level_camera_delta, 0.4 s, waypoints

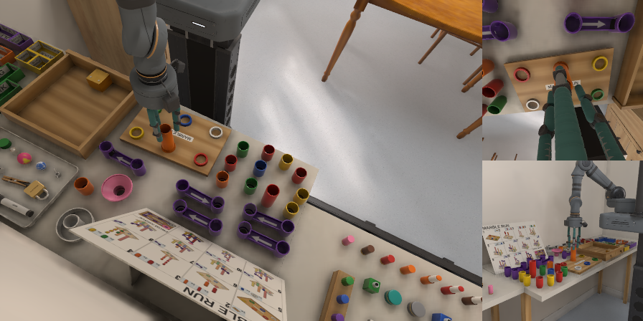R -143 673 467, 0 100 -1, -97 0 -22, 49. Base. Camera 791, 9 87 49, 99 -11 0

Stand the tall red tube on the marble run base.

R519428490500500500500 B500500500
